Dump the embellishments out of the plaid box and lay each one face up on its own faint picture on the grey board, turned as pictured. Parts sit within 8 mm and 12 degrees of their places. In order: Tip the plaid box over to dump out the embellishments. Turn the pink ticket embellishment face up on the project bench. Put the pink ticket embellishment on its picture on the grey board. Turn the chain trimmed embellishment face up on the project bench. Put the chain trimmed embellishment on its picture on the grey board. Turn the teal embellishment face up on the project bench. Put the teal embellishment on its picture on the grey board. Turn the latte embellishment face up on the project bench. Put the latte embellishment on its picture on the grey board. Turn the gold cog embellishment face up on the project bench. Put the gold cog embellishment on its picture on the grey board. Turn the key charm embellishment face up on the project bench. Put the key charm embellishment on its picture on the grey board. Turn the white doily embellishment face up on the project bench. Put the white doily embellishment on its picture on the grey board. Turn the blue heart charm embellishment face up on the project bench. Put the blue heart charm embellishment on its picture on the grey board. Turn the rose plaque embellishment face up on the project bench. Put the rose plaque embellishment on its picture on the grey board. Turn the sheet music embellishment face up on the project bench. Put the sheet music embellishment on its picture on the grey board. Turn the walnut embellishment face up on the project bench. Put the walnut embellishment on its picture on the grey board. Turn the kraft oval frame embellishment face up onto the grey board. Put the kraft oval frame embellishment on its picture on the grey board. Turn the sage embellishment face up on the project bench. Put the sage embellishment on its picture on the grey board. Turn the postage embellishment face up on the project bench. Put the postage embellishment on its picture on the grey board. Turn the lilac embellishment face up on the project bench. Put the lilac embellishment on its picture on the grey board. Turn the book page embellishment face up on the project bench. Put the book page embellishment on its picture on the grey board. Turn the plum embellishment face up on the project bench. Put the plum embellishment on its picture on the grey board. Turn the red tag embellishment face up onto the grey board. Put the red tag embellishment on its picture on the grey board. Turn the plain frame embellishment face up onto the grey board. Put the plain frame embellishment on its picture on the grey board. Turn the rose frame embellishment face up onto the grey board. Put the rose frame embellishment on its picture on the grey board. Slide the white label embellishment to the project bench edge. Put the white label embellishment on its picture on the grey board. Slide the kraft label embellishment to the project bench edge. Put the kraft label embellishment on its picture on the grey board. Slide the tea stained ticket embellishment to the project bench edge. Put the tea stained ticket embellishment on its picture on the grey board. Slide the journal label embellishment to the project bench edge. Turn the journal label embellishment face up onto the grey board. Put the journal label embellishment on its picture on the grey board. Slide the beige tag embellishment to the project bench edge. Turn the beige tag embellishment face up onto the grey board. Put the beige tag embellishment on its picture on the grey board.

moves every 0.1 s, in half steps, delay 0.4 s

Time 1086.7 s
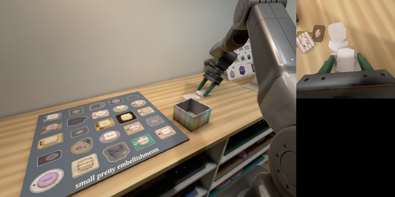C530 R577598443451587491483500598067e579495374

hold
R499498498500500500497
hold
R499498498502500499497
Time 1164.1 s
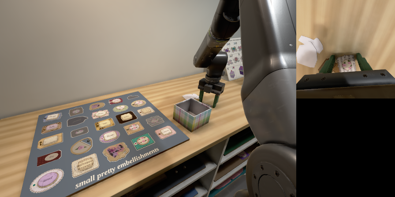C530 R575600412500600500572500431063e555473353

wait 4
R499500498500500500496
hold
R499500498500500500497
hold
R499500498500500500497
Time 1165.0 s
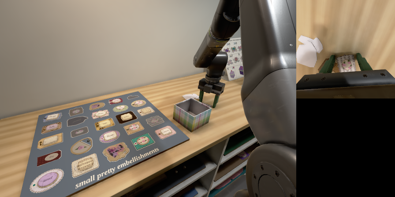C530 R575600412500600500572500430060e555472353

hold
hold
hold
R506500498
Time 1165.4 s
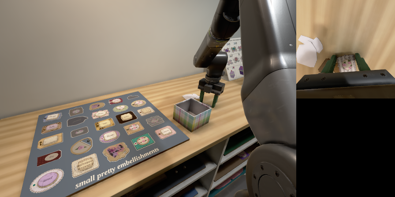C530 R575600412500600500572500431055e555473353

R512500499
R516500500
R518500499
R520500499500502500500
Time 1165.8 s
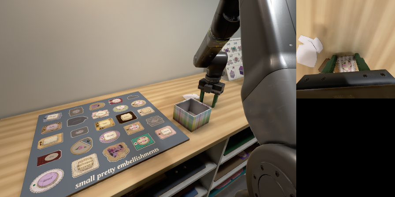C530 R575600412500600500572500431055e555473353

R520500499500504500500
R518500497500506500500
R517500495502506499500
R517500495502508499500
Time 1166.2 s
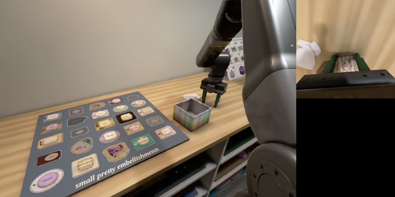C530 R580600412500600500572500430055e558473353

R518500497500508500500
R518500497500508500500
R517500495500508500500
R517500493500510500500
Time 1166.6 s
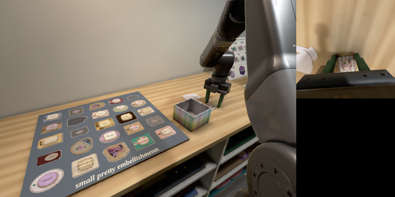C530 R584600412500600500568500427054e560473353

R519500495500510500500
R519500495502510499500
R517500493502510499500
R517500493500508500500
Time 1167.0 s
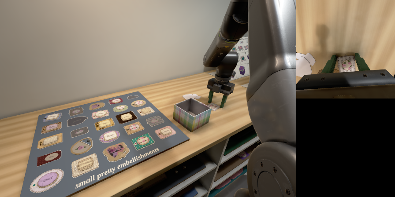C530 R587600411500600500564500423055e562474353

R517500493500508500500
R517500493500508500500
R517500493500508500500
R519500493500508500500
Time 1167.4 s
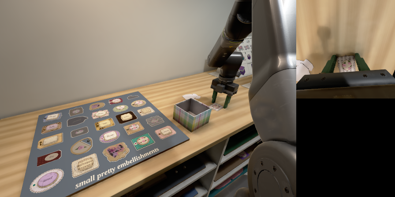C530 R591600411500600500558500419054e564474353

R518500491502508499500
R518500491502506499500
R514500492500506500500
R512500493500506500500
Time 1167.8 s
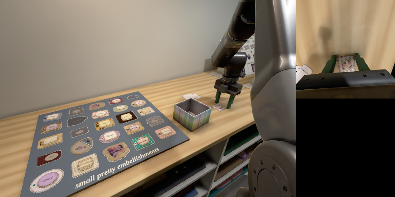C530 R596600410500600500553500415055e567474352

R511500493500506500500
R507500494
hold
hold
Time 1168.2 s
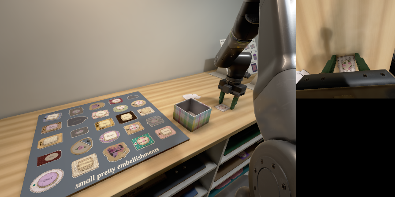C530 R599600408500600500549500413054e569474352

hold
R498500501500488500500
R494500502500476500500
R491500505500468500500
R491500505500464500500
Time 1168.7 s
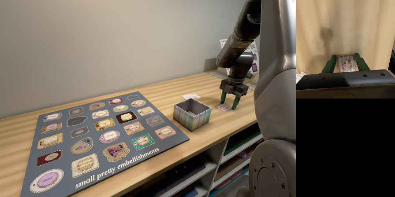C530 R600600408500600500547500412054e570474352

R491500505500464500500
R490500503500464500500
R490500501500464500500
R490500501500466500500
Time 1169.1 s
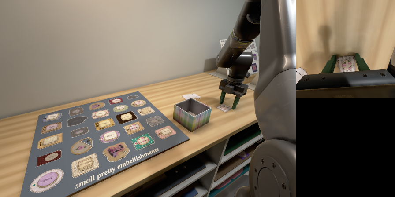C530 R600600409500600500563500422054e569474352

R490500501500466500500
R490500501500464500500
R490500501500464500500
R490500501500466500500
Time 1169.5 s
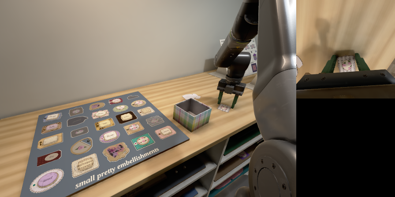C530 R598600409500600500579500439054e568474352

R489500499500466500500
R489500497500464500500
R489500497500464500500
R491500496500466500500
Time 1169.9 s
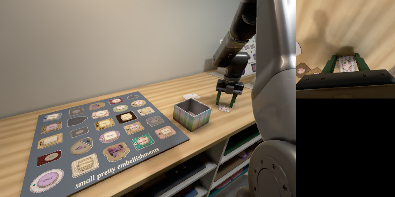C530 R596600410500600500593500463054e567474353

R491500496500466500500
R488500495500466500500
R488500493500466500500
R490500494500464500500
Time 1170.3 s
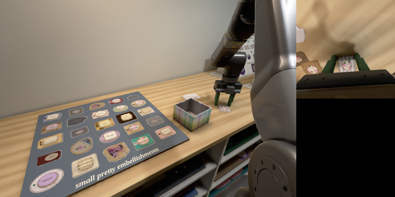C530 R594600410500600500600500492054e566474353

R490500492500464500500
R490500492500466500500
R492500492500470500500
R493500496500474500508
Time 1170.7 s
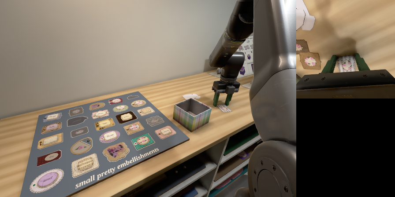C530 R592600410500600500598500519054e564473352

R497500495500484500500
R499500496
hold
hold
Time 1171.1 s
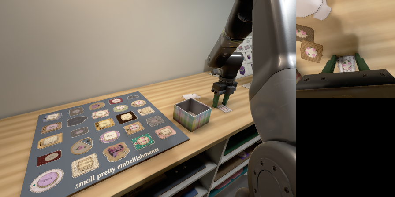C530 R590600409500600500591500542054e563473352

hold
R494494508500500500460
R490492517500500500460
R488494518500500500460
R491498515
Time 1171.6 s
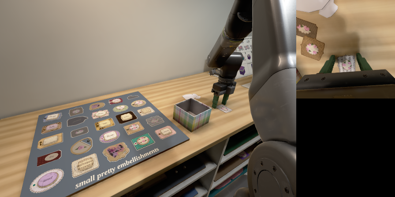C530 R590600409500600500588500547062e563473352

R494502508502500499466
R498504501
R499502498
hold
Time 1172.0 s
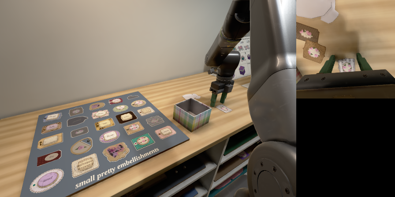C530 R588599412500600500588500547044e562474353

hold
R501500498500500500500
hold
hold
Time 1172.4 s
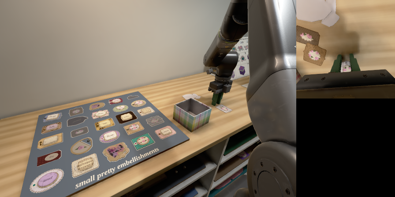C530 R587600413500600500588500547022e562474354

R502500493
R505502488
R510502483
R513502478500504500500
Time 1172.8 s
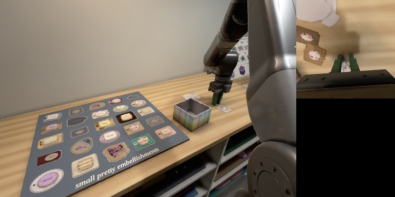C530 R587600413500600500588500547021e562474354

R514502474500506500500
R514502474500508500500
R512502474500506500500
R511502472
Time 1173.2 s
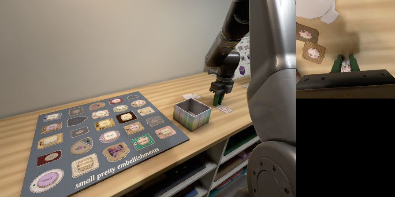C530 R589600411500600500588500547021e563474353

R511502472500502500500
R513502470
R511502470
R511502470
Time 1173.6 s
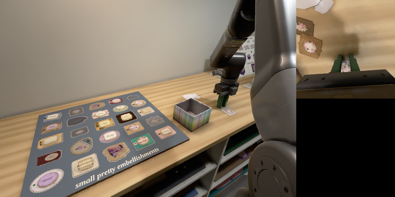C530 R592600406500600500591500543021e564472351

R513502470
R513502470
R511502472
R511502472
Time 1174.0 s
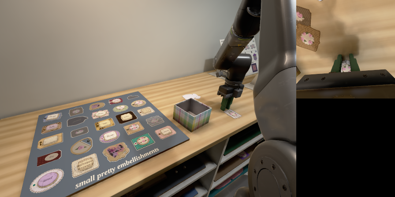C530 R594600400500600501591500542021e566470349

R510502475
R508502477
R504502484
hold
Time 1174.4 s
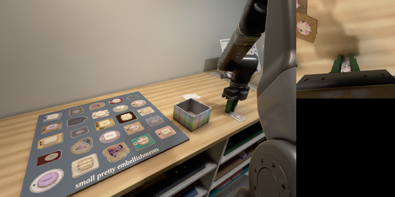C530 R597600395500600501591500542021e568468346

hold
hold
R502502493
R505502486
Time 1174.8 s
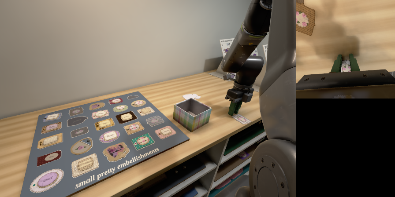C530 R599600391500600500591500542021e569467344

R507502480
R509502479
R509502479
R506502482
R503502487
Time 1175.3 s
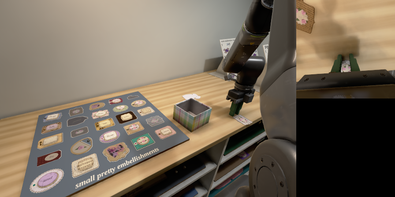C530 R599600389500600500591500542021e570466343

hold
hold
R499490498500500500540
R499480496500500500540
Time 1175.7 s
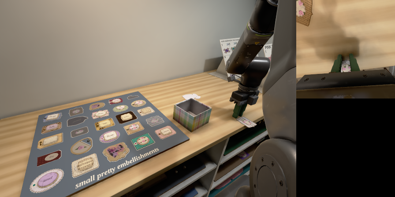C530 R601600385500600501591500542021e571465342

R508480477500500500540
R519488454500500500540
R526494441500498500535
R523498440
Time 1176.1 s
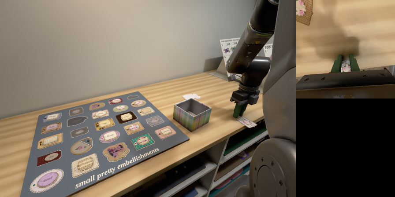C530 R601598385500600500591500542021e571464341

R518500452
R514500467
R506498484
R500498494
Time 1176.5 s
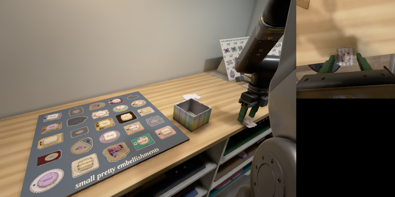C530 R606597374499600500590500543063e574460335

hold
hold
R499510498
R501518496
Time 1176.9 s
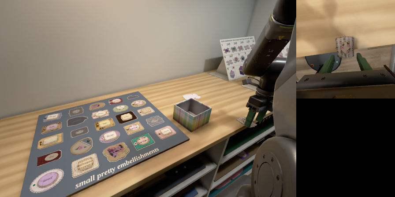C530 R608597370500600500590500543063e575459333

R499516496
R499510498
hold
hold
R498500499
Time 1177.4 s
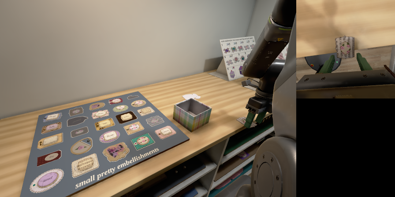C530 R608599369500600500590500543063e576460335

hold
hold
hold
R499498498500498500497
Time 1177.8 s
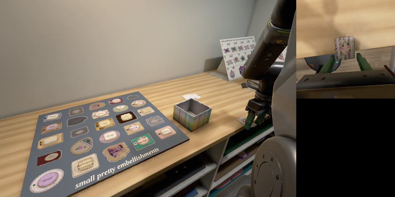C530 R608601369500600500590500543063e576461336

hold
hold
hold
R500498500500500500497
hold
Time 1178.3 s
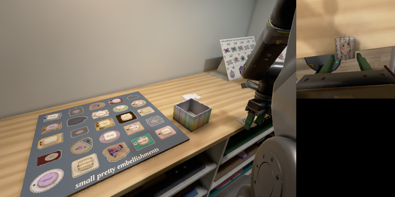C530 R608601369500600500590500544063e576461336

R499500498500500500497
hold
R498500499500502500497
hold
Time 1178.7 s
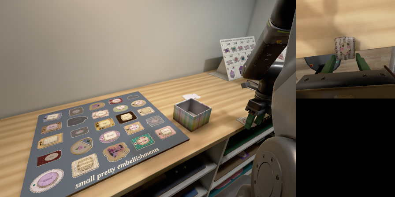C530 R608600369499600500590500544057e576461336

hold
R499498498502498499496
R499498498502498499508
R499498498500500500500
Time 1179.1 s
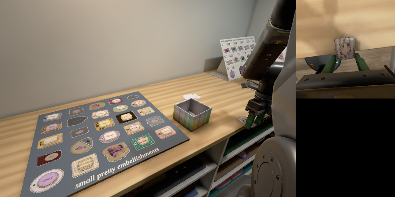C530 R608601369499600500590501543055e577462336

hold
hold
hold
R497488503
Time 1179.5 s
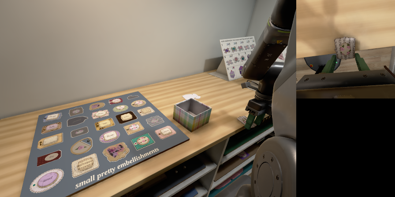C530 R608601369499600501590500543054e577461336

R492478510
R482476527
R475480540
R477484539
R482488527
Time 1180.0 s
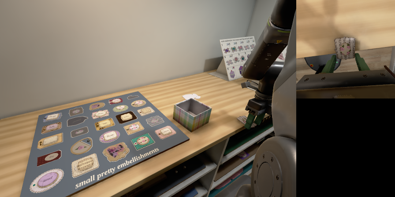C530 R608599370499600500590500543055e575460335

R490492515
hold
hold
hold
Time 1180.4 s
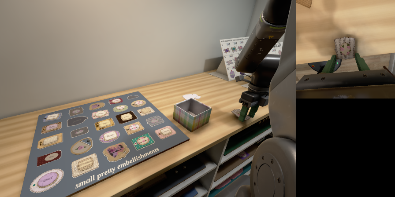C530 R604595377500600500590500543055e572460336

R499482498
R498460499
R487430497499506498500
R470412496498514499500
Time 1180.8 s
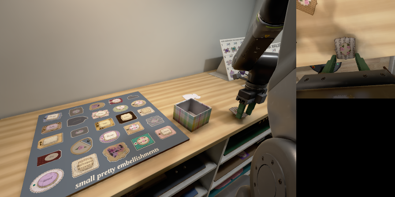C530 R603595379499600500590501543055e571460336

R432426493498526499500
R399454494496540499500
R380478493496548501500
R376494492496552501500
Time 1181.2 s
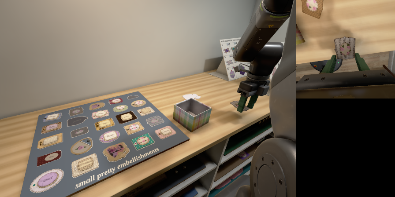C530 R599581379500600500592500539055e566453327

R375500490494552502500
R373500490494552502500
R371500491497552503500
R371500491497552503500
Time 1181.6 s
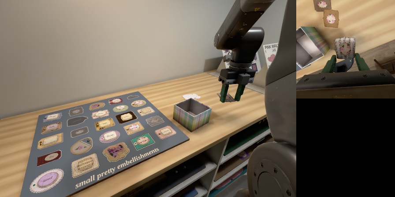C530 R575574378501600497600500505055e553448320

R373500490495552503500
R374502492495552505500
R374502492497552505500
R374502492497552505500
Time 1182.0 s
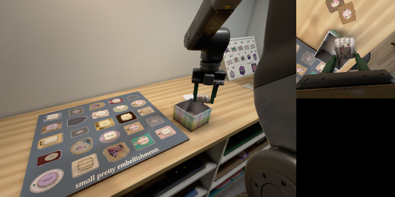C530 R547574376498600494594499466055e542447318

R376512492497550505500
R384528494497546505500
R415564494497536505500
R451592496499522504500
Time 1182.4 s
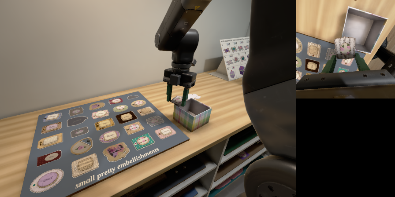C530 R519575374493599492573500432055e531448316

R479584499
R496560499501502502500
R501534498
R501516498500500500510
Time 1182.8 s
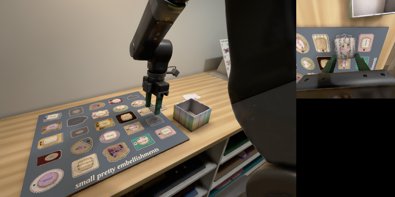C530 R500587373489599493552500415055e520454324

R501506498500500500507
R500502500
hold
hold
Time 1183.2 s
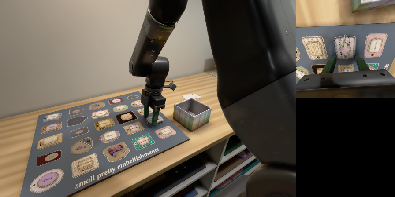C530 R499596373488599493552500414055e516459329

hold
hold
hold
R501480498
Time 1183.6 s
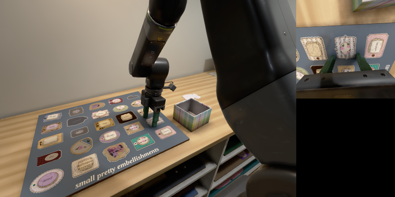C530 R499597373488599493552500414062e516459330

R502458499
R509426502500498500500
R520404507501494498510
R554412523503480497500
R587440539503468497500
R607470550503462495500
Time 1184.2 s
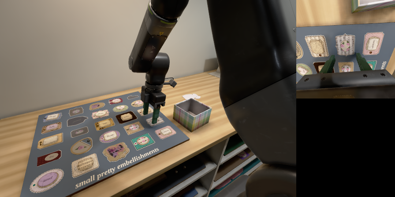C530 R500591373488599493552500414062e518457327

R614490554504460493500
R618500553505458495500
R618502553505456495500
R618502553507456494500
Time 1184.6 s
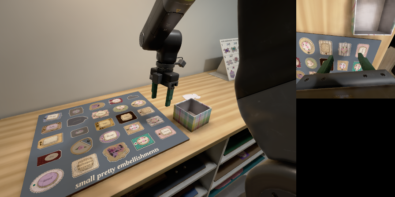C530 R517574381492599494569501428072e530450320

R615504552507458496500
R613518551507460496500
R603540545507464496500
R568572531506474498500
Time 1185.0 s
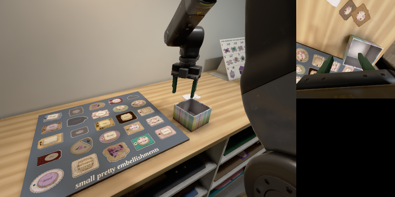C530 R543574394497600496589500454072e540453328

R535594515504486499500
R512580505
R502552499
R499524496
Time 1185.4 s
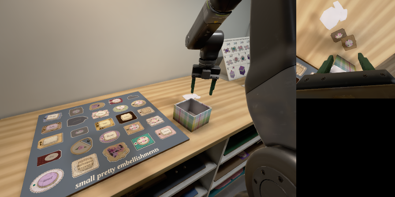C530 R563580403499600499597501477072e547457335

hold
hold
hold
R500512500
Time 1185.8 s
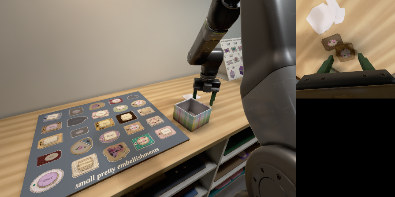C530 R566595404500600500598500481072e550466346

R500524500
R500520500
R499512498
hold
hold
